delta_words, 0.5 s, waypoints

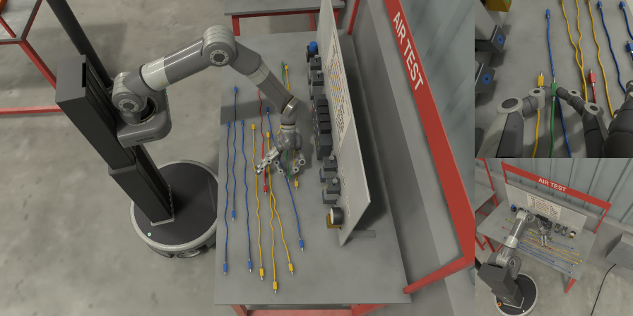R 105 1317 676, -1 75 -66, -100 -1 0, 6, tips 0 -16 175, 30 126 155, 0 14 177, -30 126 155. Base. Camera 1368, -7 87 49, 100 8 0

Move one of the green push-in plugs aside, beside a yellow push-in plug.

R right 11 up 2 near 190 ccw 1 tipleft 1 close 6t500530484i500500500m500456471r500500500 B500500500
